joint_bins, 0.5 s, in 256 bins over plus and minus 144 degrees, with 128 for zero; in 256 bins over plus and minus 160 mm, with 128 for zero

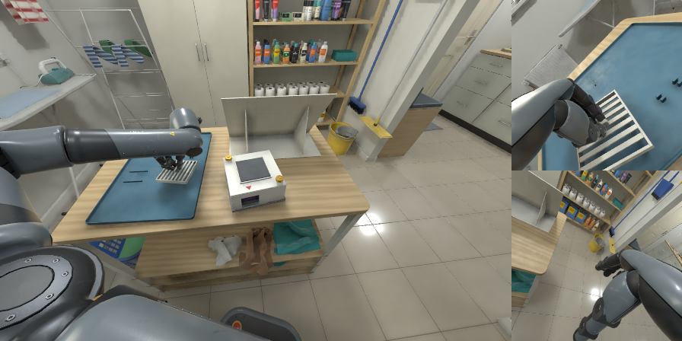R joints 7 81 52 103 -94 112 -172, 380 -418 372, 1 0 -100, 100 0 1, 96, tips 17 -13 122, 29 106 123, 6 107 125, -18 107 121. L joints 65 89 -78 117 67 -100 142, 504 430 64, 1 0 -100, 14 -99 0, 1, tips 17 -37 123, 24 -54 125, 6 -55 124, -13 -42 57. Torso joints 594. Base. Head 15 45. Camera 129 20 511, 68 18 -71, 25 -97 0

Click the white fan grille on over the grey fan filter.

128 128 128 128 128 128 128 255 128 128 128 128 128 128 128 128 128 128 128 128 129 130 130 133 129 127 126 0 128 128 128 128 128 128 128 128 128 128 128 128 128 128 128 128 128 128
